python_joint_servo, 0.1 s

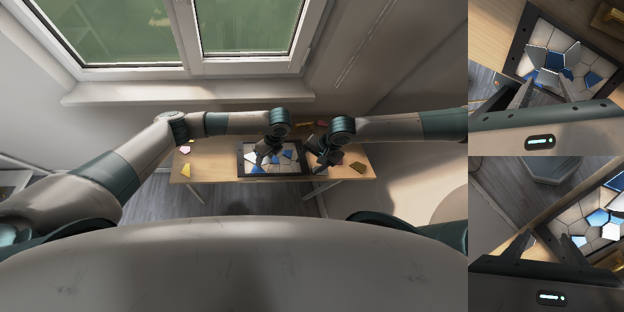R joints 86 64 -123 129 -117 64 -63, 404 -342 54, 0 0 -100, 70 71 0, 80. L joints 59 -3 -86 97 -120 99 133, 433 -148 63, -1 1 -100, 60 -80 -1, 64. Torso joints 795. Base. Camera 120 -5 700, 47 -1 -88, -2 -100 0
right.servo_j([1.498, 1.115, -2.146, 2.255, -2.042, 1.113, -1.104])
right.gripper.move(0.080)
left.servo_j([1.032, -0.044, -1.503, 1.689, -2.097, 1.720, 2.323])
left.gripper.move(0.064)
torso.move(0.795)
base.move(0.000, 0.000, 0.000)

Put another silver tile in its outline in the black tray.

right.servo_j([1.523, 1.292, -2.146, 2.168, -1.975, 1.084, -1.268])
left.servo_j([1.043, -0.220, -1.544, 1.515, -2.094, 1.678, 2.181])
left.gripper.move(0.055)
